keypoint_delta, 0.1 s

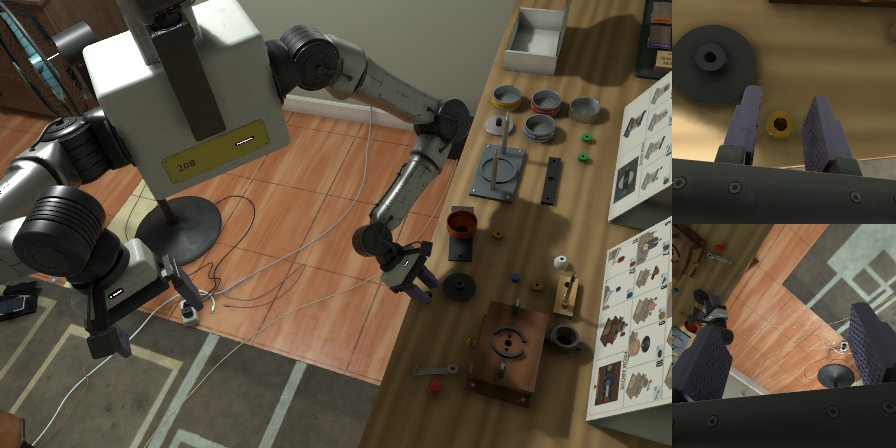R -311 614 361, 25 96 -9, -87 18 -45, 94. L 48 1152 699, 65 64 -41, -54 0 -84, 35. Camera 1202, -11 78 62, 99 14 0

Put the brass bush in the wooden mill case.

R500500500 L503506498500500501500500501
